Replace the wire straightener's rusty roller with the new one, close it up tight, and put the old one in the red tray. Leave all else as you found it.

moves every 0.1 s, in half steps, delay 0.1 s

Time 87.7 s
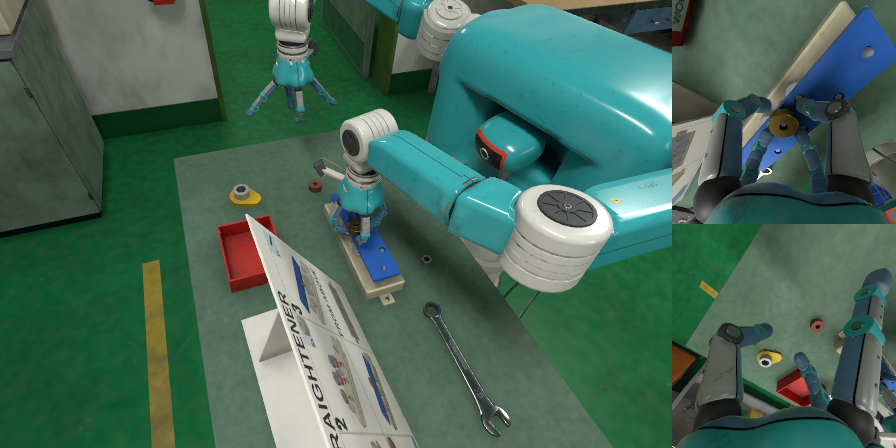C548 R484621439500600500535500406038t500474623i592500612m500526623r404500609e502562510 L518642374500600500457500590040t500527623i527500623m500473623r473500623e566581321

L500498500501388498500
L500498500498390499500
L502498501498390499500
L503496502500390500500
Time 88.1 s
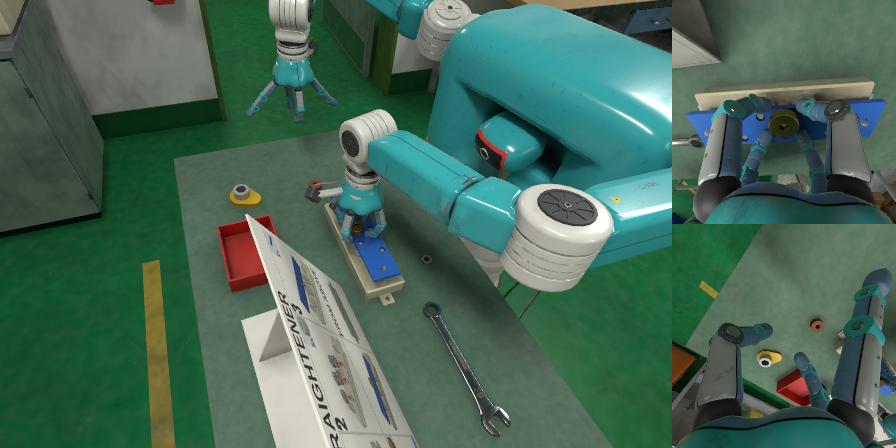C548 R484621439500600500535500406038t500474623i592500612m500526623r404500609e502562510 L518642374500600500404500529040t500527623i527500623m500473623r473500623e566580321

L502496501500388500500
L500498500500390500500
L502498501500390500500
L502498501500388500500
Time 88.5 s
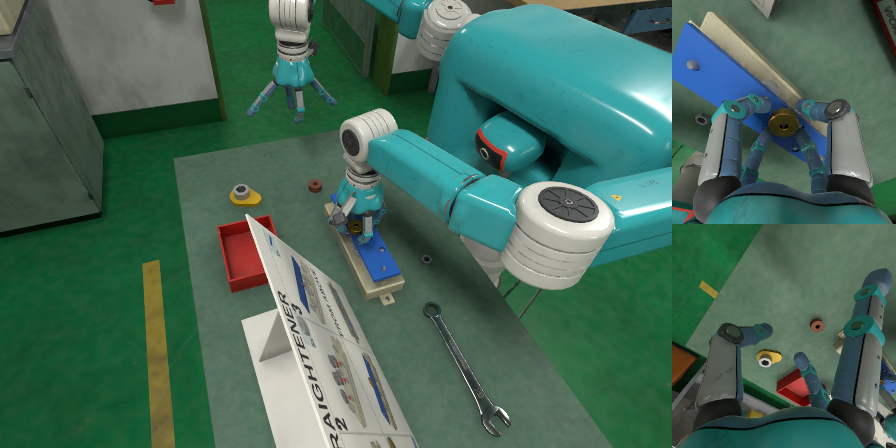C548 R484621439500600500535500406038t500474623i592500612m500526623r404500609e502562510 L518642374500600500414500448040t500527623i527500623m500473623r473500623e566580321

L502498501501388498500
L502496501501388498500
L500496500500388500500e501502498
L500498500500398500500t500495500i496500500m500504500r505500500
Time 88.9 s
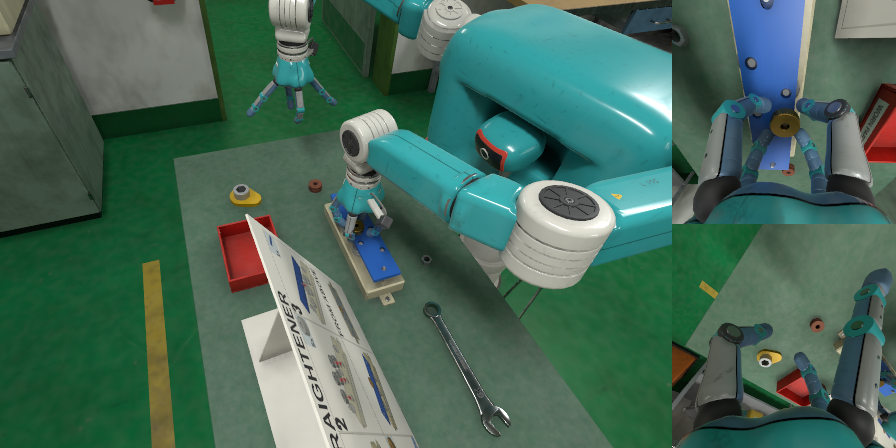C548 R484621439500600500535500406038t500474623i592500612m500526623r404500609e502562510 L518642374500600500482500402040t500527623i527500623m500473623r473500623e566579321

L502498501500436500500i495500500r506500500
Lt500495500i495500500m500505500r506500500
Lt500495500i495500500m500505500r505500500
Li495500500m500505500
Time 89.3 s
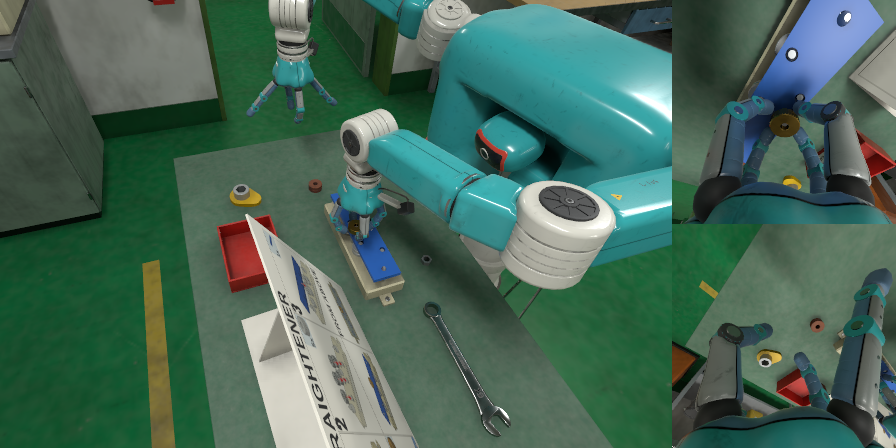C548 R484621439500600500535500406038t500474623i592500612m500526623r404500609e502562510 L518642374500600500520500402031t500522623i523500623m500477623r478500624e566579321

Lt500493497i490500496m500509496r511500495
Lt500488493i484500491m500515492r519500490
L502498501500508500500t500489494i486500492m500513493r517500491
L502496501500546500500t500491496i488500494m500511495r514500493
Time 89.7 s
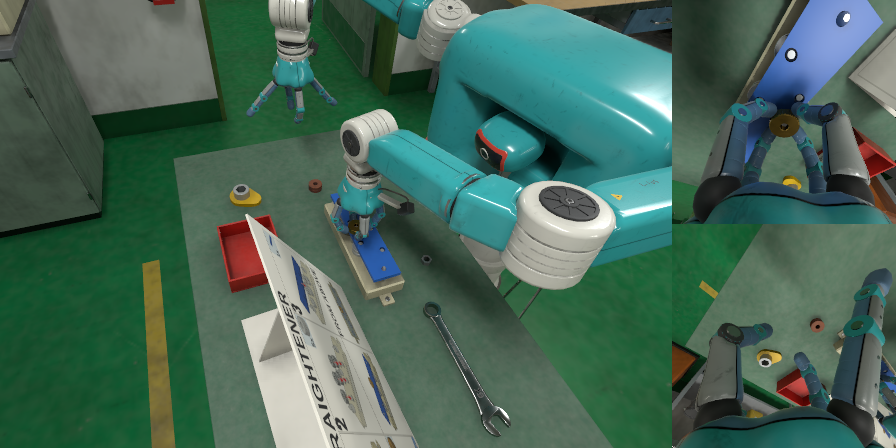C548 R484621439500600500535500406038t500474623i592500612m500526623r404500609e502562510 L518642374500600500519500402025t500520623i519500622m500481622r481500623e566580321

L502496501500588500500t500489495i486500493m500513494r517500492
L502496501500608500500t500488494i484500492m500515492r519500490
L502496501500610500500i483500492m500516492
L502496501499610502500
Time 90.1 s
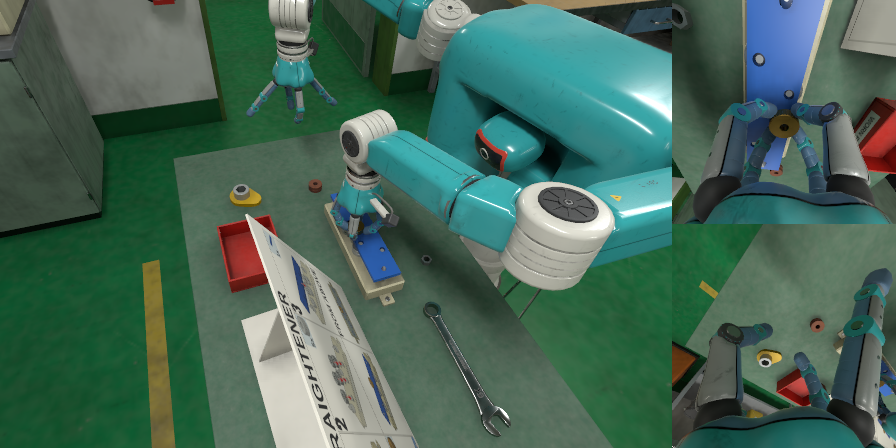C548 R484621439500600500535500406038t500474623i592500612m500526623r404500609e502562510 L518642374500600500456500410025t500520622i519500622m500481622r481500623e566580321

L502496501499610502500t500487494r519500490
L502496501500610500500
L502496501500610500500
L502496501500612500500
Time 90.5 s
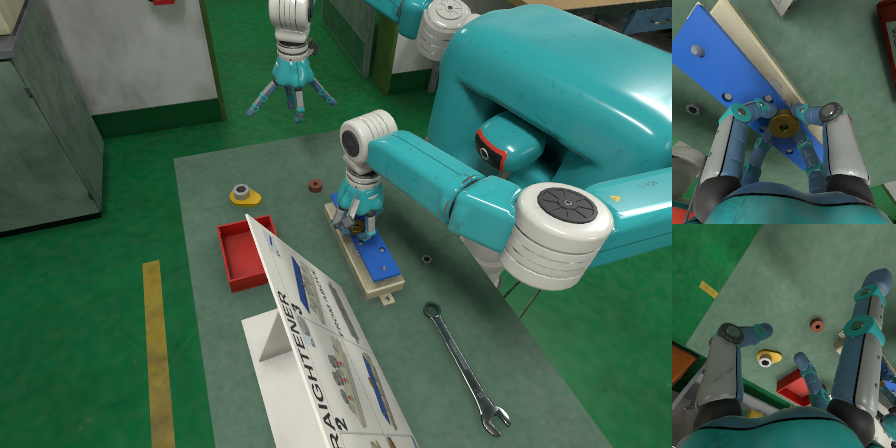C548 R484621439500600500535500406038t500474623i592500612m500526623r404500609e502562510 L518642374500600500404500472025t500519622i519500622m500481622r481500623e566580321

L502496501502612501500
L502496501502610501500
L502496501499610502500
L501496503499612502500
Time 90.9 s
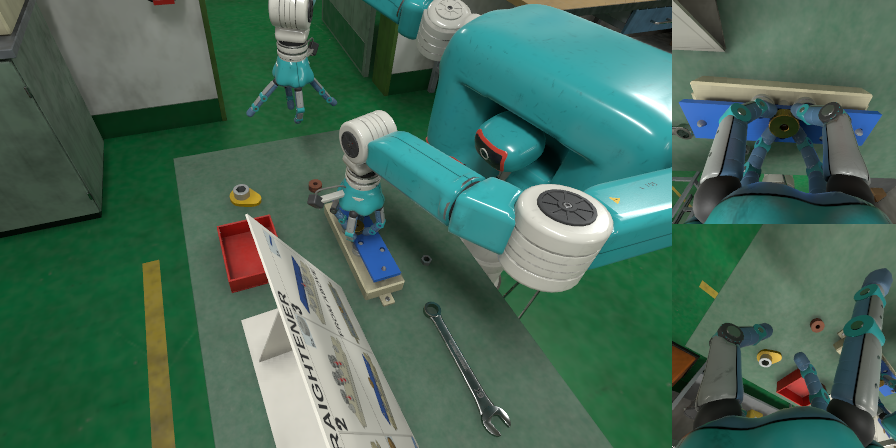C548 R484621439500600500535500406038t500474623i592500612m500526623r404500609e502562510 L518643374500600500415500553025t500519622i519500622m500481622r481500623e566581321

L502496501500610500500
L502496501502610501500
L502496501502610501500t500488494
L502496501499612502500
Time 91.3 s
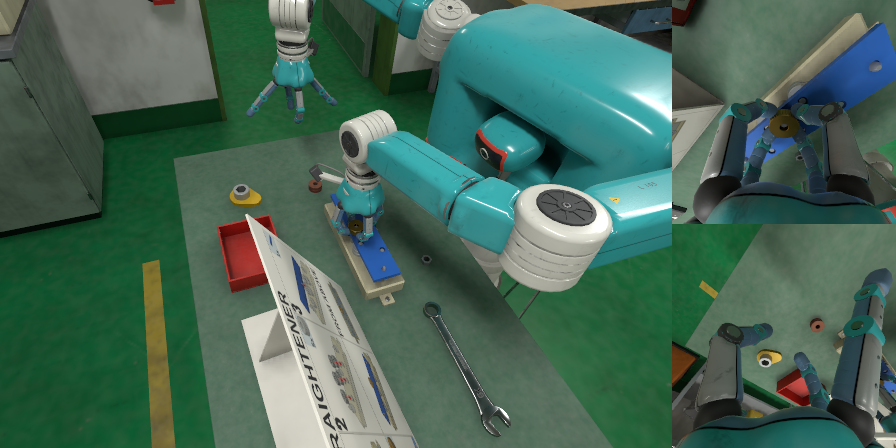C548 R484621439500600500535500406038t500474623i592500612m500526623r404500609e502562510 L518643374500600500482500598025t500519622i519500622m500481622r481500623e566581321

L501496503499612502500m500515493
L501496503500610500500
L502496501500610500500
L502496501500610500500t500487493i482500491m500517492r520500489
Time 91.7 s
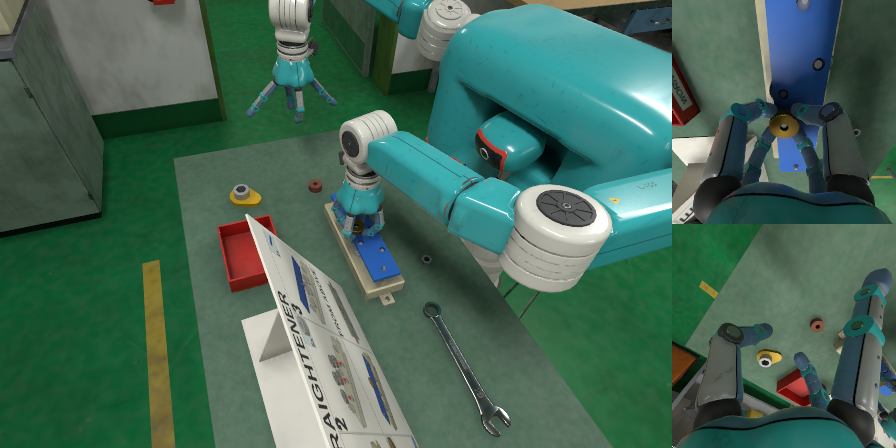C548 R484621439500600500535500406038t500474623i592500612m500526623r404500609e502562510 L518643374500600500561500579025t500519622i519500622m500481622r481500623e566581321

L502496501502612501500
L502496501502612501500
L502496501499610502500
L502496501499612502500
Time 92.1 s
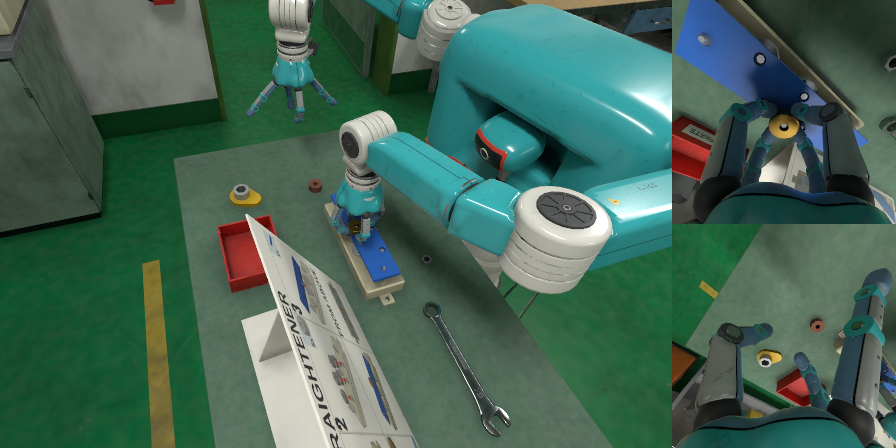C548 R484621439500600500535500406038t500474623i592500612m500526623r404500609e502562510 L518643374500600500600500507025t500519622i519500622m500481622r481500622e566581321

L502496501500604500500t500489495i485500493m500514493r516500492
L502496501500568500500t500496499i495500498m500505498r506500498
L502496501500524500500t500501500i501500500m500499500r499500500
Lt500502500i502500500m500498500r498500500
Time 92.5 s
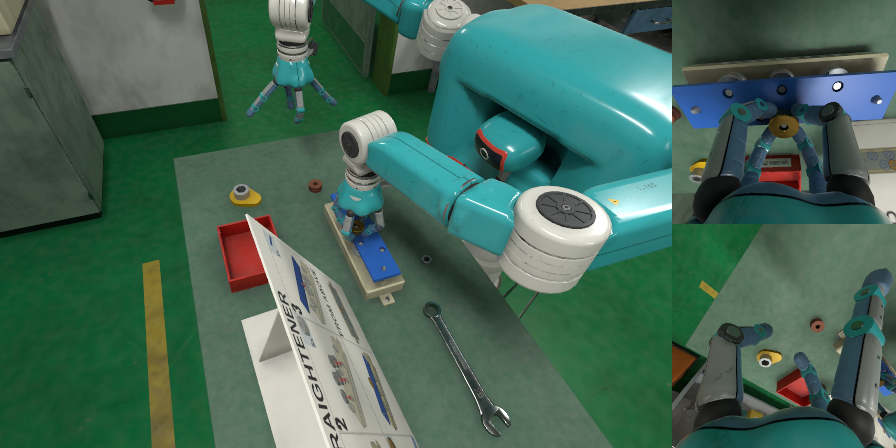C548 R484621439500600500535500406038t500474623i592500612m500526623r404500609e502562510 L518643374500600500586500449026t500520623i520500622m500480622r480500623e566581321

L502496501500490500500t500503500i503500500m500497500r497500500
L502496501500450500500t500504500i504500500m500496500r497500500
L502496501500410500500r497500500
L502498501500392500500i503500500r497500500
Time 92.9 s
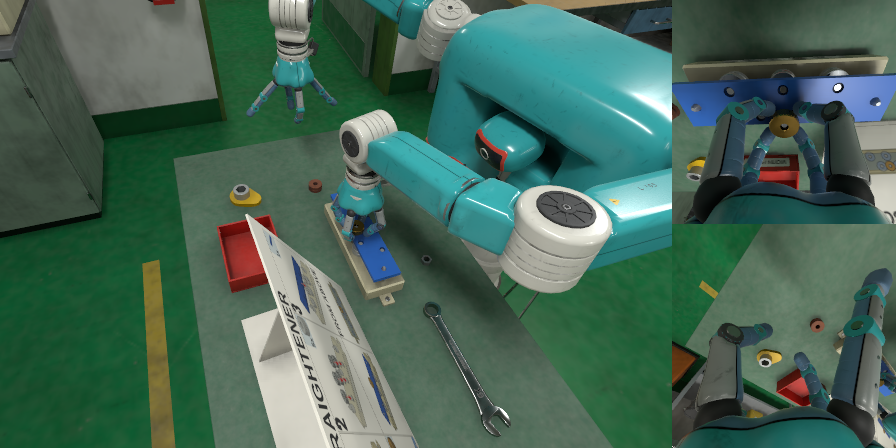C548 R484621439500600500535500406038t500474623i592500612m500526623r404500609e502562510 L518642374500600500596500472034t500524623i523500622m500477622r477500623e566581321

L502498501500392500500t500502500i503500500m500498500r497500500
L500498500500390500500m500498500
L500498500500390500500m500498501r498500500
L502498501501390498500t500501500
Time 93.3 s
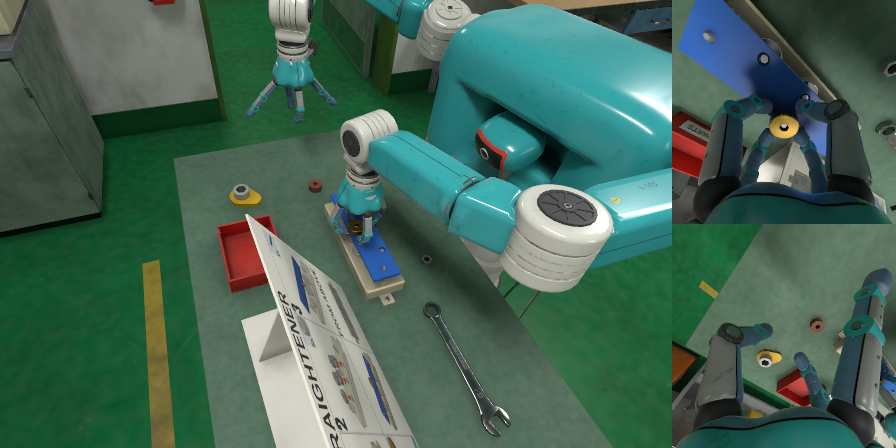C548 R484621439500600500535500406038t500474623i592500612m500526623r404500609e502562510 L518642374500600500585500552039t500526623i526500623m500474622r474500623e566581321

L502498501501390498500e500508500
L502498501500390500500
L502496501500388500500
L502496501500390500500
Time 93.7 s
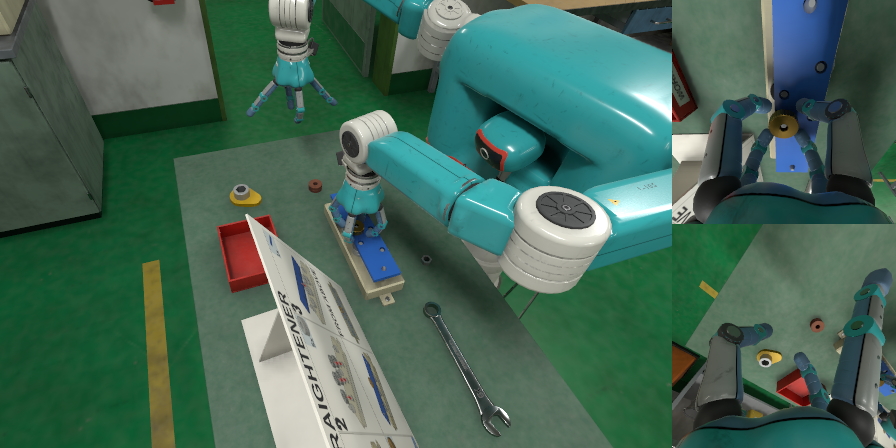C548 R484621439500600500535500406038t500474623i592500612m500526623r404500609e502562510 L518643374500600500529500596041t500527623i527500623m500473623r473500623e566581321

L502498501500390500500
L500498500501390498500
L500496500501390498500
L502496501500388500500
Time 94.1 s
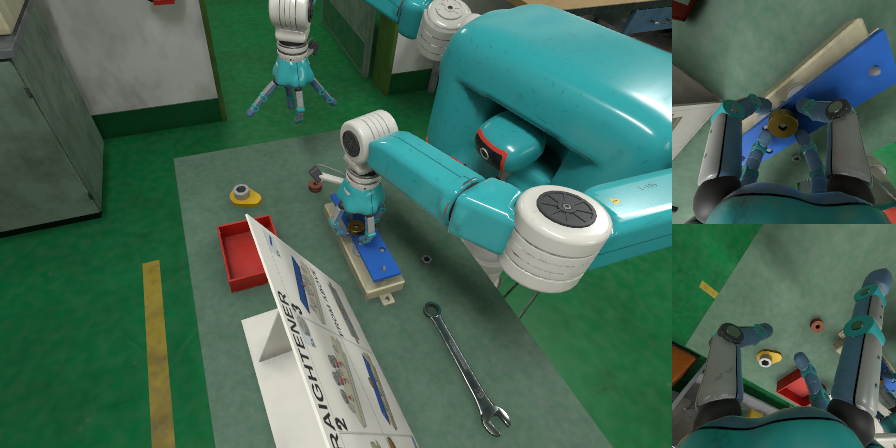C548 R484621439500600500535500406038t500474623i592500612m500526623r404500609e502562510 L518642374500600500440500580041t500527623i527500623m500473623r473500623e566581321

L502498501498390499500
L502498501498390499500
L502498501500390500500
L502498501500388500500
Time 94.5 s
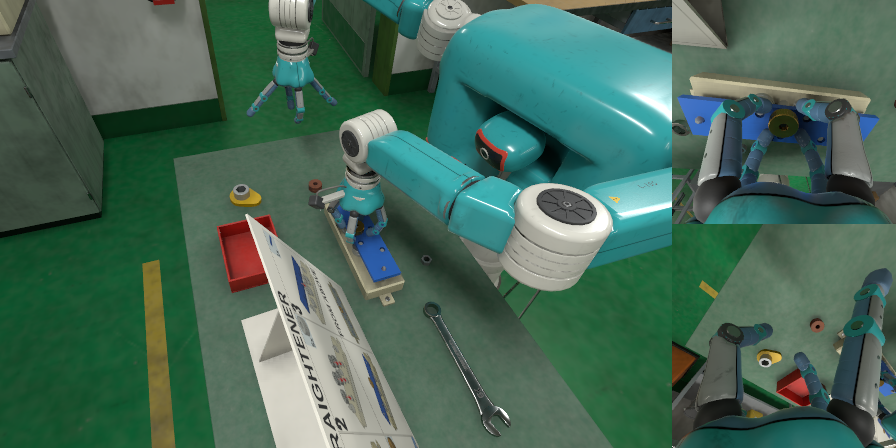C548 R484621439500600500535500406038t500474623i592500612m500526623r404500609e502562510 L518642374500600500400500509041t500527623i527500623m500473623r473500623e566580321

L503498499501388498500
L502496501501390498500
L502498501500390500500
L502498501498388499500
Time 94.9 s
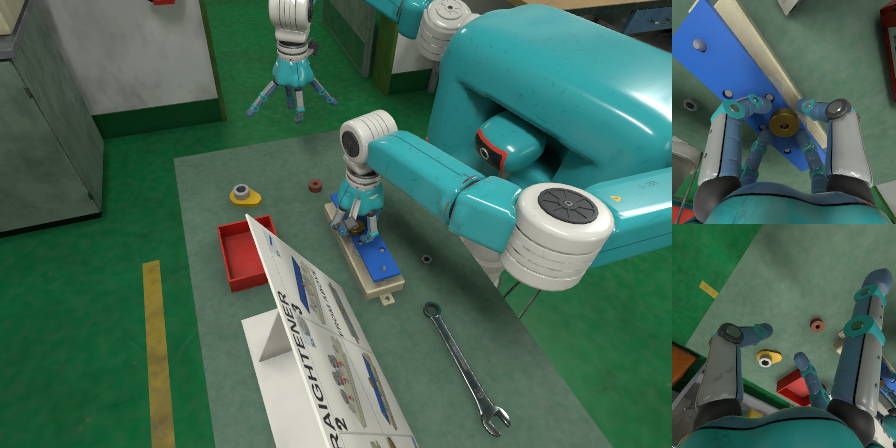C548 R484621439500600500535500406038t500474623i592500612m500526623r404500609e502562510 L518642374500600500427500432041t500527623i527500623m500473623r473500623e566580321

L500496500500388500500
L500496500500388500500
L502498501500398500500t500496500i497500500m500504500r504500500e501504498
L502498501500436500500m500505500r505500500
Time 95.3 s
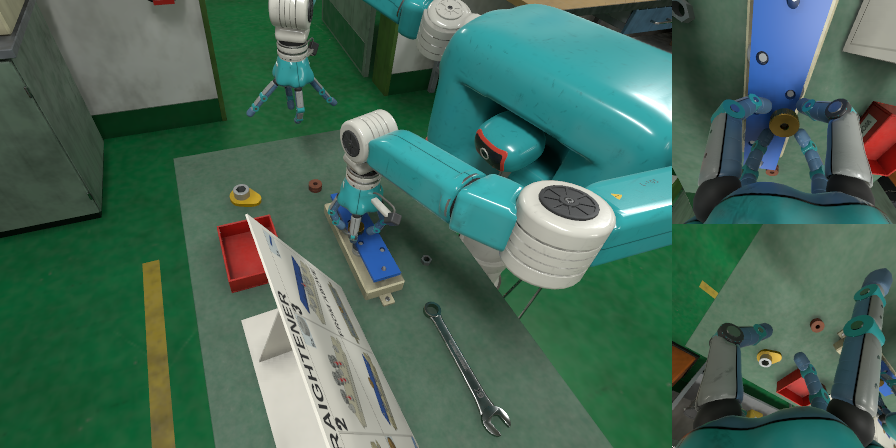C548 R484621439500600500535500406038t500474623i592500612m500526623r404500609e502562510 L518642374500600500501500400040t500527623i527500623m500473623r473500623e566580321

L502498501500478500500t500496500i496500500m500505500
Lt500496500i496500500m500505500r505500500
Lt500496500m500504500r505500500
Li496500500
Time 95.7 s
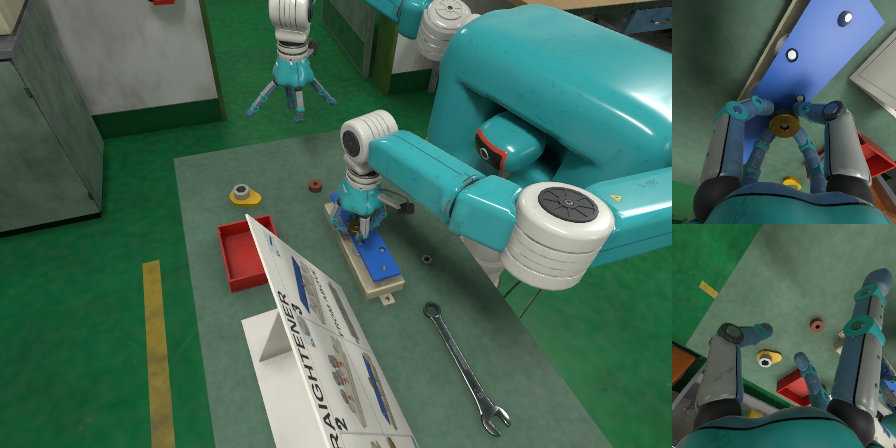C548 R484621439500600500535500406038t500474623i592500612m500526623r404500609e502562510 L518643374500600500520500402030t500522623i523500623m500479623r478500623e566580321

Lt500497499i496500499m500506498r506500498
L502496501500508500500t500489494i485500493m500517491r517500491
L502496501500548500500t500481489i474500485m500528483r528500483
L502496501500588500500t500476486i469500479m500533477r533500477
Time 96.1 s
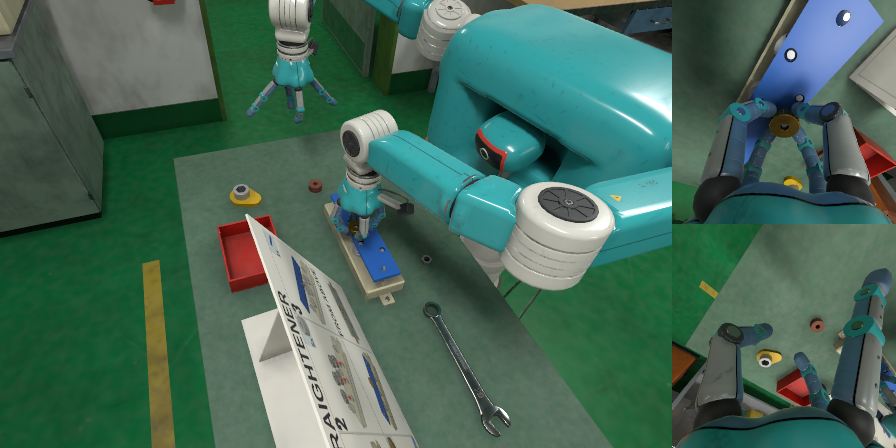C548 R484621439500600500535500406038t500474623i592500612m500526623r404500609e502562510 L518643374500600500513500401025t500520622i519500622m500481623r481500623e566580321

L502496501500606500500
L502496501500610500500
L502496501500610500500t500478486
L502496501499612502500
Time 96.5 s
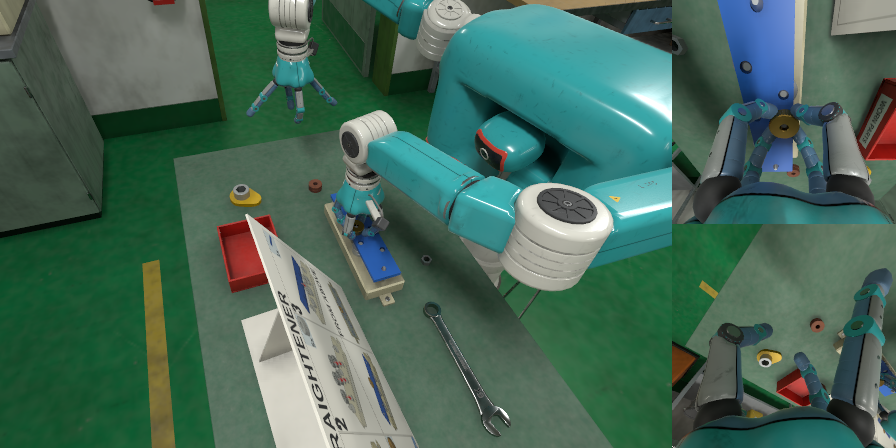C548 R484621439500600500535500406038t500474623i592500612m500526623r404500609e502562510 L518643374500600500438500421024t500519622i519500622m500482622r481500622e566580321

L502496501501612503500
L502496501502612501500
L502496501500610500500
L501496503499610502500
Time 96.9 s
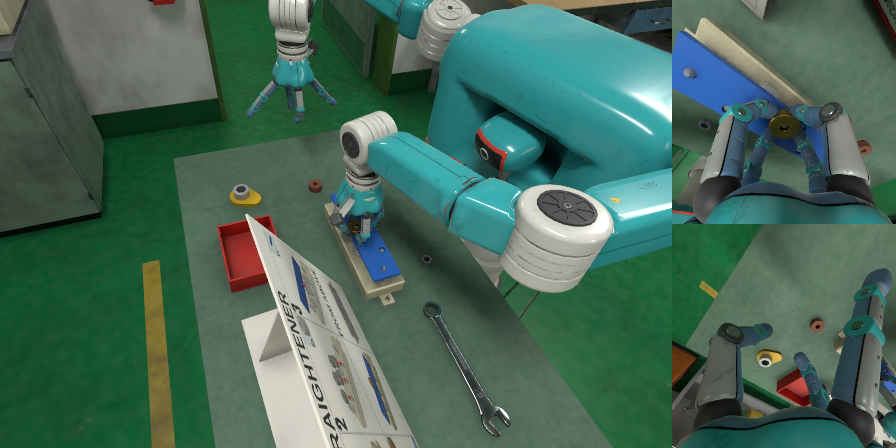C548 R484621439500600500535500406038t500474623i592500612m500526623r404500609e502562510 L518643374500600500400500493024t500519622i519500622m500482622r481500622e566581321

L501494503499612502500
L502494501499612502500
L502496501500612500500
L502496501502612501500
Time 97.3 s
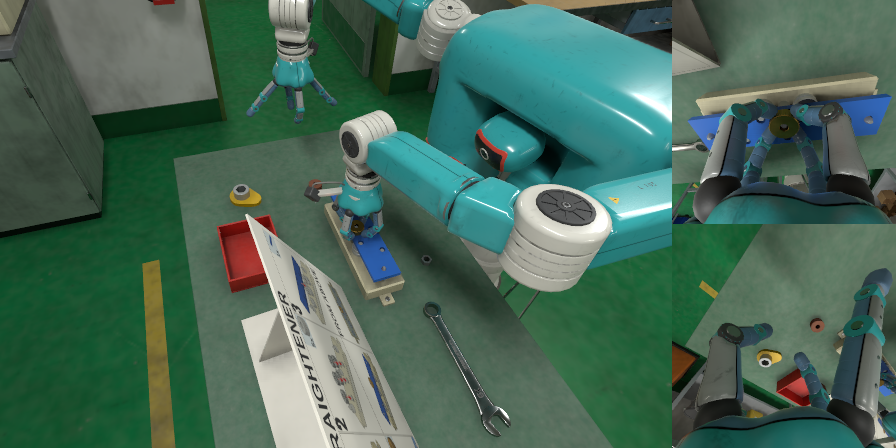C548 R484621439500600500535500406038t500474623i592500612m500526623r404500609e502562510 L518643374500600499429500570024t500519622i519500622m500482622r481500622e566581321

L502496501502610501500
L502496501499610502500
L501496503499612502500
L502496501500604500500
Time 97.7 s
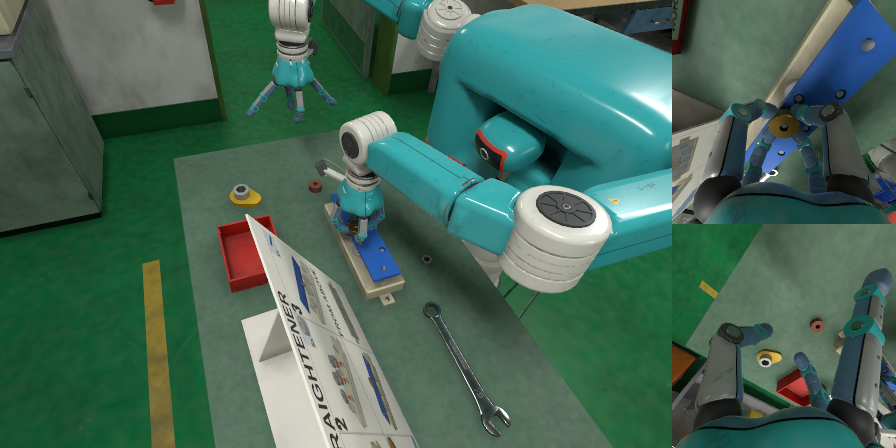C548 R484621439500600500535500406038t500474623i592500612m500526623r404500609e502562510 L518643374500600500504500600024t500519622i519500622m500482622r481500622e566581321

L502494501500582500500
L502496501500556500500t500478487
L502496501502542501500
L502494501502540501500
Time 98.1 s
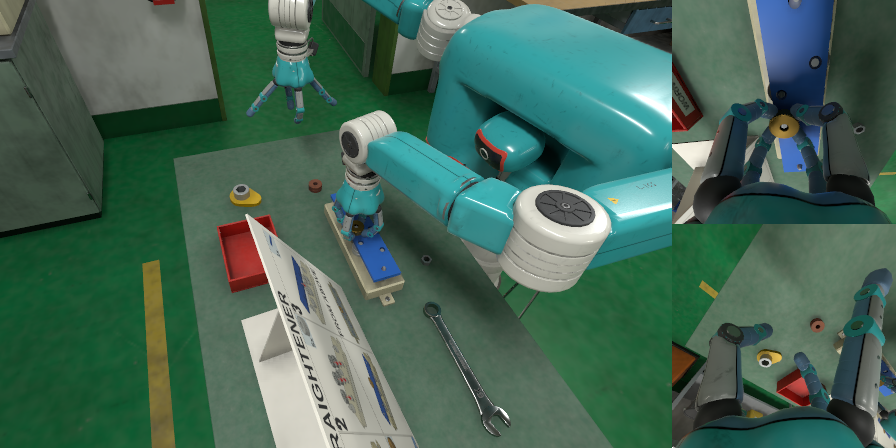C548 R484621439500600500535500406038t500474623i592500612m500526623r404500609e502562510 L518643374500600500556500583024t500519622i519500622m500482622r481500622e566581321

L502494501500540500500
L502494501500540500500
L503496502500540500500t500477485i469500478m500534475r534500475
L502496501500540500500t500474482i465500473m500537470r537500470
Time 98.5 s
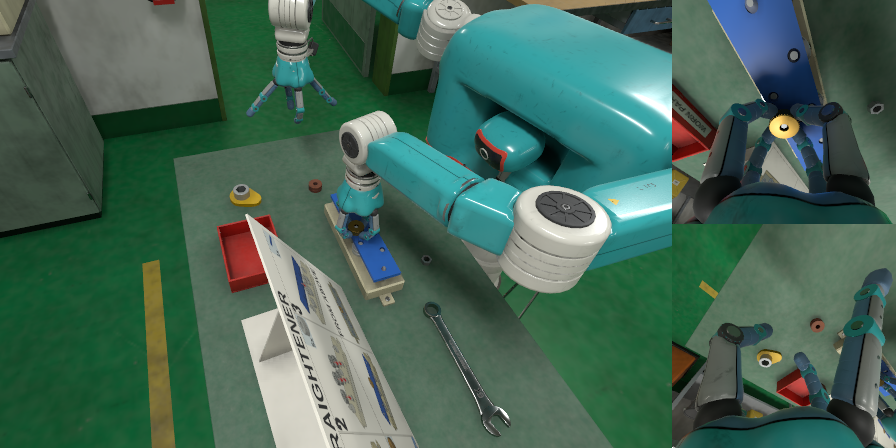C548 R484621439500600500535500406038t500474623i592500612m500526623r404500609e502562510 L518643374500600500578500562024t500519622i519500622m500482622r481500622e566581321

L502494501500540500500t500471479i462500468m500540465r539500465
L503494502500540500500t500470478i461500466m500541463r541500463
L502494501499540502500r540500464
L502494501500540500500
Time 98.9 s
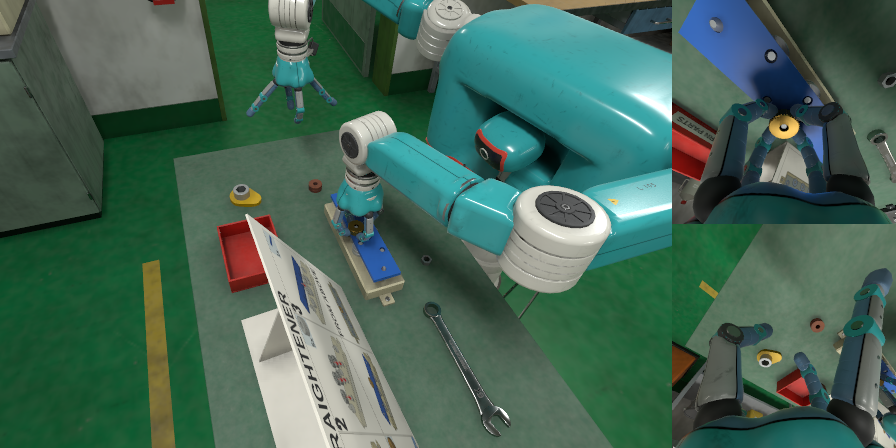C548 R484621439500600500535500406038t500474623i592500612m500526623r404500609e502562510 L518643374500600500593500536023t500518622i518500621m500482622r482500622e566581321

L502494501500540500500
L502494501500540500500
L502494501500530500500
L502494501500520500500
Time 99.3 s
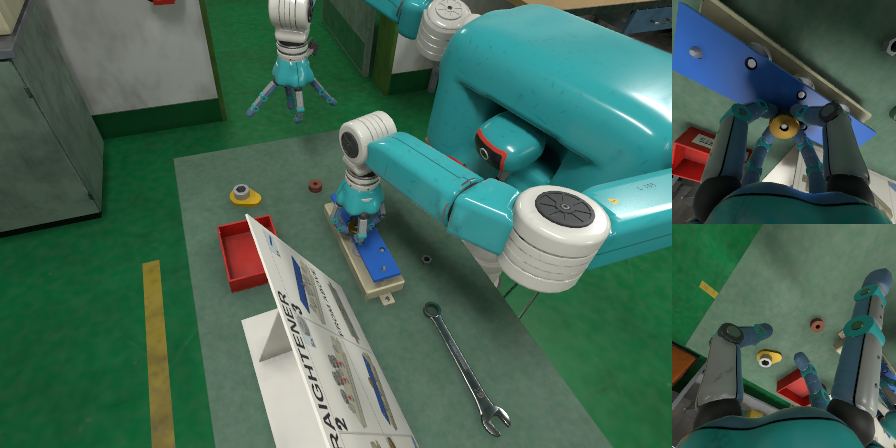C548 R484621439500600500535500406038t500474623i592500612m500526623r404500609e502562510 L518643374500600500600500508023t500518622i518500621m500482622r482500622e566581321

L502494501500516500500
L502494501500516500500
L502494501500516500500
L502498501500500500500
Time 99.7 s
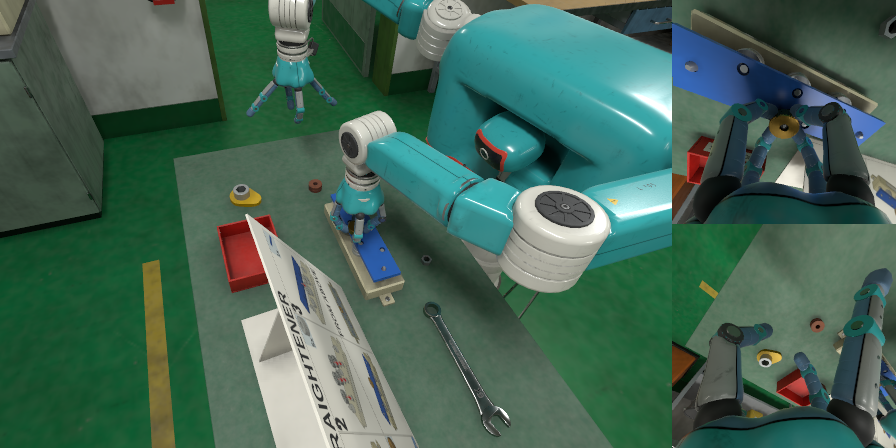C548 R484621439500600500535500406038t500474623i592500612m500526623r404500609e502562510 L518643374500600500600500498023t500518622i518500621m500482622r482500622e566581321

hold
hold
hold
L502496501
Lt500473481i464500471m500538468r538500469
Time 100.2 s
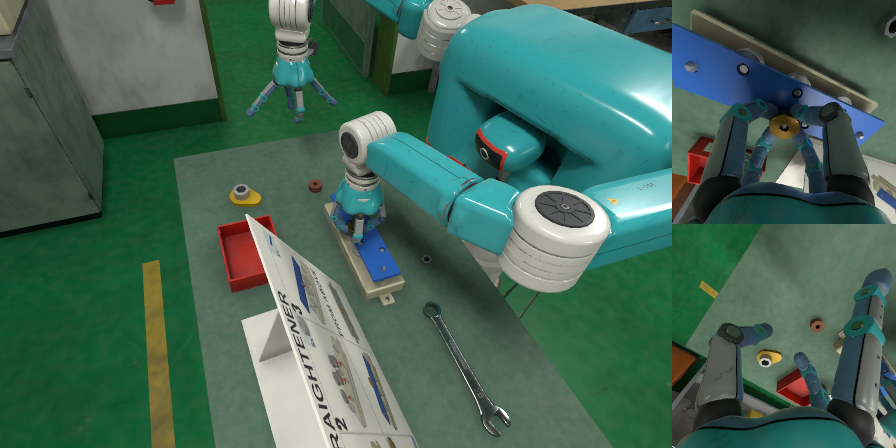C548 R484621439500600500535500406038t500474623i592500612m500526623r404500609e502562510 L518643374500600500600500500024t500519622i518500621m500482622r481500622e566581321

Lt500486493i481500490m500521489r520500489
Lt500501500i500500501m500500501r500500501
Lt500502500i501500500m500499500r499500500
Lt500503500i502500500m500498500r498500500
Lt500503500i503500499m500497499r497500499
Lt500509500i510500500m500489500r490500500
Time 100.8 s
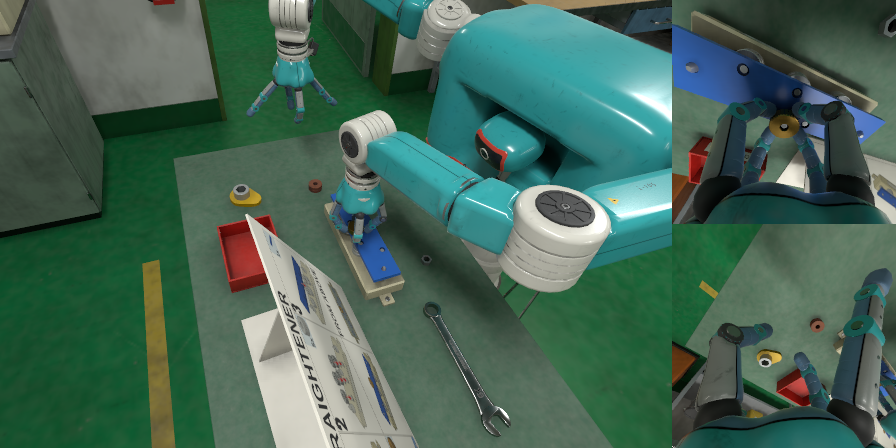C548 R484621439500600500535500406038t500474623i592500612m500526623r404500609e502562510 L518643374500600500600500499030t500522622i521500622m500479623r478500623e566581321

Lt500508501i510500501m500489500r490500500
Lt500507501
hold
Lm500499500
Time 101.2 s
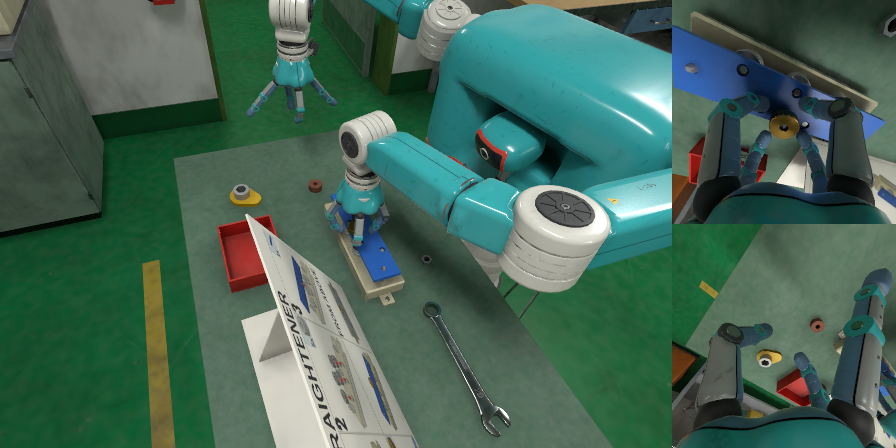C548 R484621439500600500535500406038t500474623i592500612m500526623r404500609e502562510 L518643374501600500600499499048t500530623i530500623m500469623r469500623e566581321

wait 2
L502482501
L502462501t500502500i502500500m500498500r498500500
L503442499t500510500i511500500m500490500r490500500
L504430498t500515500i515500500m500485500r485500500
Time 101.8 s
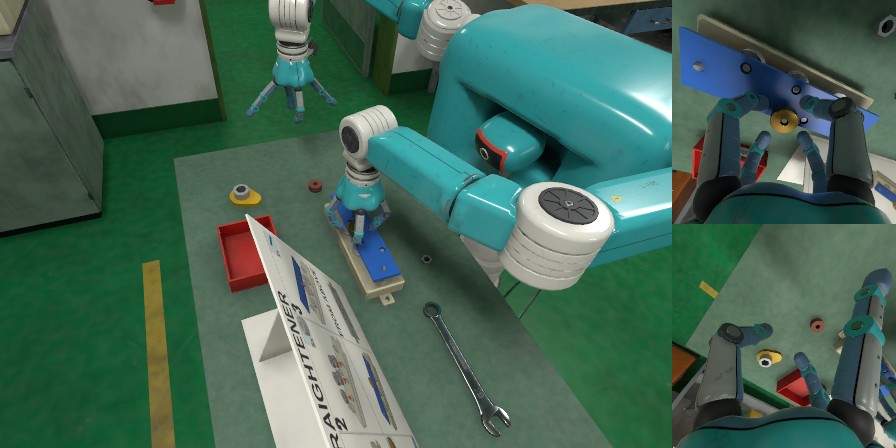C548 R484621439500600500535500406038t500474623i592500612m500526623r404500609e502562510 L518638374501600500600499499052t500533623i532500623m500467623r467500623e566577321

L517434478i513500500
L539446449r492500500
L556464426
L564480417
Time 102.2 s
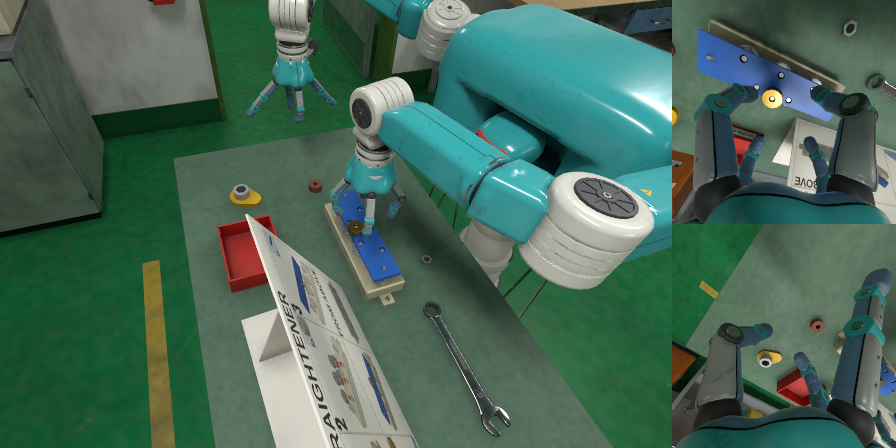C548 R484621439500600500535500406038t500474623i592500612m500526623r404500609e502562510 L523625366500600500600500499079t500546623i546500623m500454623r454500623e572571309

L565486415
L566486413
R510506490 L566488413
R523516472 L565488415
